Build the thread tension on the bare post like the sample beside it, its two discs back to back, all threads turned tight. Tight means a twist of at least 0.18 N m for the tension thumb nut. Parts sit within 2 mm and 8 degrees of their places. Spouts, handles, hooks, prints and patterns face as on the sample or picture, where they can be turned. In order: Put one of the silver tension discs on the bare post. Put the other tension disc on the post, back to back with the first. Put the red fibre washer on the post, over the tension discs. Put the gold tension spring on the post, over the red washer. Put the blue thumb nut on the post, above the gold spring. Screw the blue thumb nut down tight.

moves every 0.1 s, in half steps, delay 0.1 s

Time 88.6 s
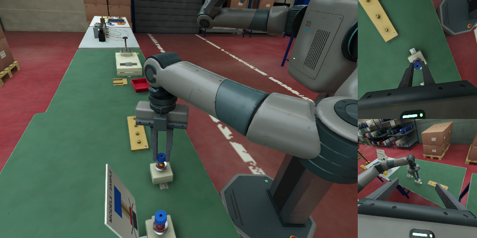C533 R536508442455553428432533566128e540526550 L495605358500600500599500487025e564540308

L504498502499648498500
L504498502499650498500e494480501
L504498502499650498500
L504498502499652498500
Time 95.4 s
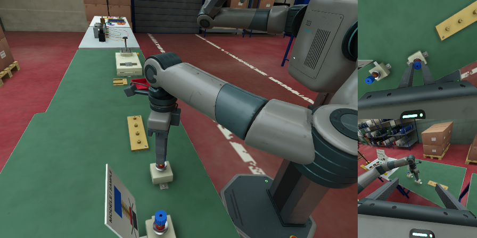C533 R537508443455553428432533566128e540526550 L495605358500600500518500598025e564544309

L504498502499620498500
L504498502499592498500
L504498502499568498500
L504498502500556500500
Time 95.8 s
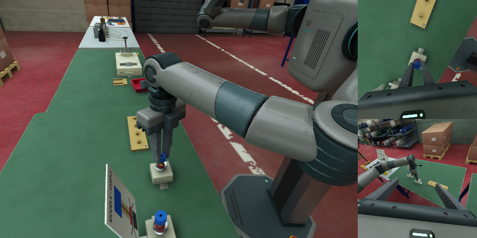C533 R536508442455553428432533566128e540526550 L495605358500600500572500570025e564542309

L504498502500552500500
L504498502500554500500
L504498502500580500500
L504498502500608500500
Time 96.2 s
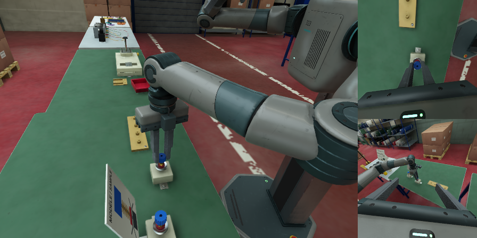C533 R536508443455553428432533566128e540526550 L495605358500600500589500546025e564541309

L504498502500632500500
L504498502499644498500
L503498501499648498500
L503498501499650498500
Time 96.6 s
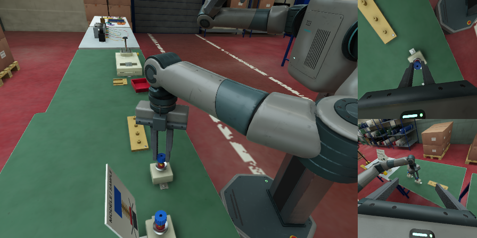C533 R537508442455553428432533566128e540526550 L495605358500600500598500480025e564540308

L503498501499650498500
L503498501499650498500
L503498501499650498500
L503498501499650498500
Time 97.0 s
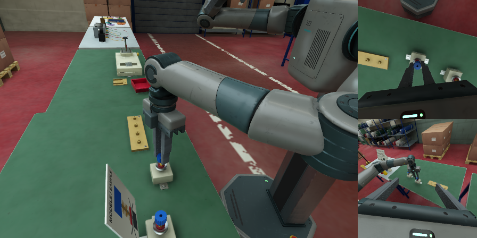C533 R537508443455553428432533566128e540526550 L495605358499600500545500411025e564538308

L503498501499650498500
L503498501499644498500
L504498502499606498500
L504498502499564498500
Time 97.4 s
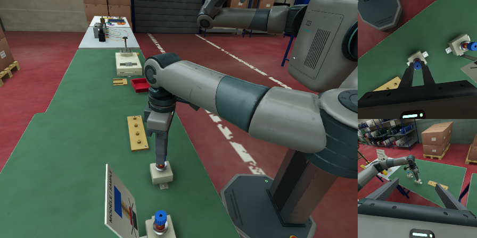C533 R537508443455553428432533566128e540526550 L495605358500600500478500402025e564536307

hold
hold
hold
hold
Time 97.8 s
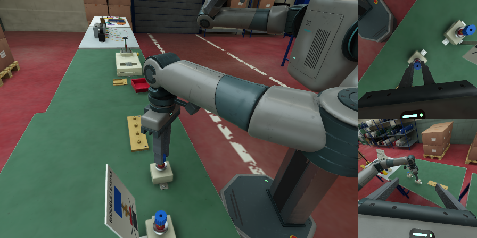C533 R536508442455553428432533566128e540526550 L495605358500600500460500408025e564536308

L504498502500490500510
L504498502500474500509
L501496502498438501500e494500506
L500496500498400501500
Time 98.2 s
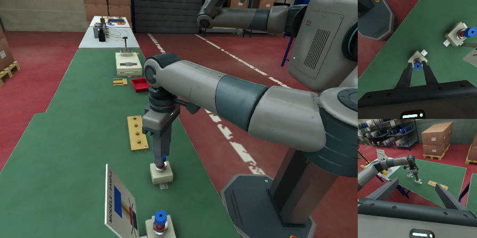C533 R537508443455553428432533566128e540526550 L495605358500600500467500406034e564536308

L500498500498372501500
L501498502500356500500
L503498501501352502500
L503498501501350502500
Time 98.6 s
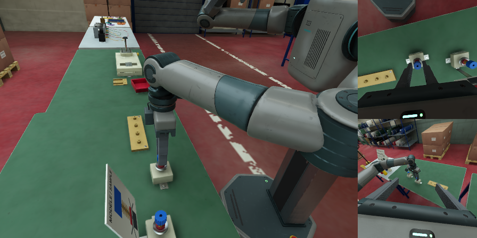C533 R537508443455553428432533566128e540526550 L495605358500600500531500405034e563537308

L503498501500350500500
L503498501500350500500
L503498501500348500500
L503498501498348501500e498506504
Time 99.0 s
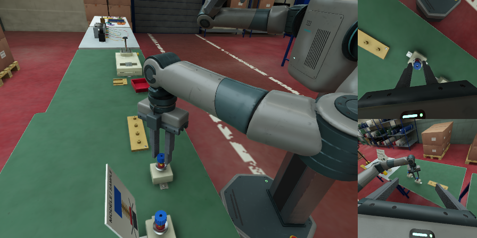C533 R537508443455553428432533566128e540526550 L495605358500600500590500456034e564539308

L503498501498348501500
L501498502498350501500
L501498502499350503500
L503498501501350502500
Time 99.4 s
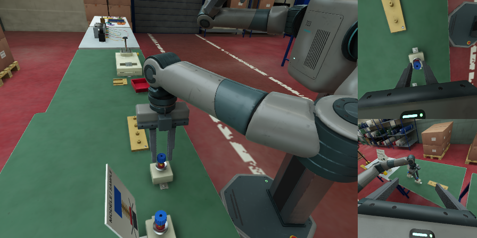C533 R537508443455553428432533566128e540526550 L495605358500600500594500534034e564540308

L503496501501350502500
L503498501500350500500
L503498501500350500500
L501498502498350501500
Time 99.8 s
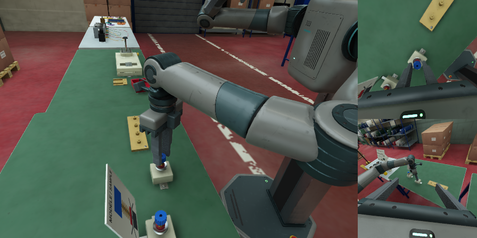C533 R537508443455553428432533566128e540526550 L495605358500600500531500595034e564543309

L501498502498348501500
L502498503498348501500
L504498502500350500500
L503498501498350501500
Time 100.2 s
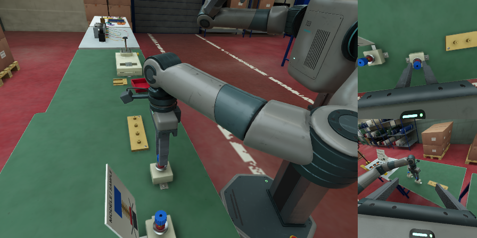C533 R537508443455553428432533566128e540526550 L495605358500600500462500592034e564545309

L503498501498350501500
L503498501498350501500
L503496501499350503500
L503498501501348502500
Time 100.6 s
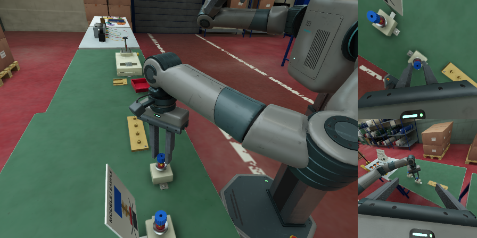C533 R537508443455553428432533566128e540526550 L495605358500600500404500528034e565548311

L501498502501348502500
L501498502500356500500
L503498501500394500500
hold
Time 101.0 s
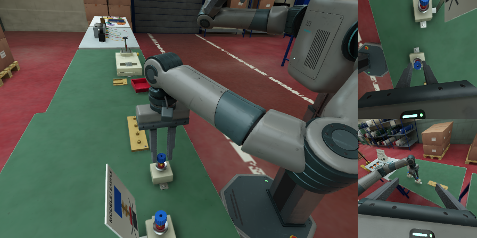C533 R537508443455553428432533566128e540526550 L495605358500600500411500454034e565552312

L503498501500474500500
hold
hold
hold
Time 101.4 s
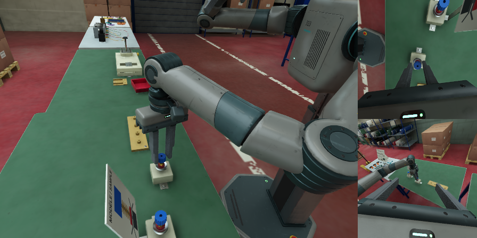C533 R537508443455553428432533566128e540526550 L495605358500600500417500444034e565552312

L501498502500508500487
L501498502500524500500
L504498502500562500500
L504498502500600500500
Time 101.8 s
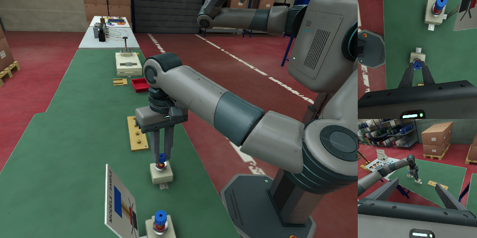C533 R536508442455553428432533566128e540526550 L495605358500600500414500449025e565552312

L504498502500628500495
L504498502500644500500
L504498502500648500500
L504498502499650498500
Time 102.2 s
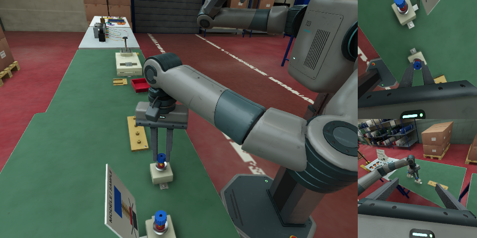C533 R536508442455553428432533566128e540526550 L495605358500600500401500512025e565550311

L504498502499652498500
L504498502500648500500
L503498501500486500500
hold
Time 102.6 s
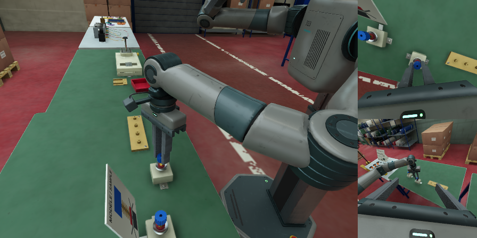C533 R537508443455553428432533566128e540526550 L495605358500600500438500578025e564547310

hold
hold
hold
L500498500500510500490
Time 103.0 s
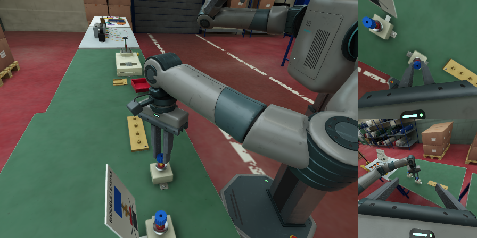C533 R537508443455553428432533566128e540526550 L495605358500600500416500555025e565548310

L500498500500532500500
L502498499500548500500
L502498499500556500500
L502498499500558500500
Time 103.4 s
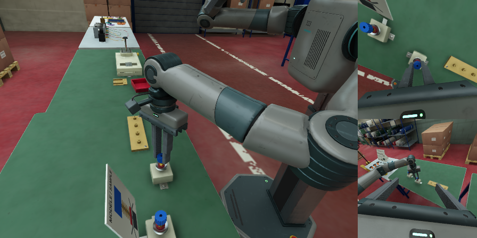C533 R537508443455553428432533566128e540526550 L495605358500600500427500568025e565547310

L500498500500558500500
L500498500500544500500
hold
hold
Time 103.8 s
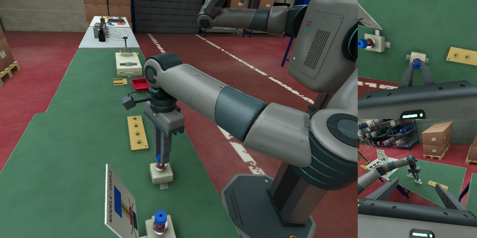C533 R537508443455553428432533566128e540526550 L495605358500600500443500582025e565546310

L500498500498508501500
hold
hold
L500498500498506501516
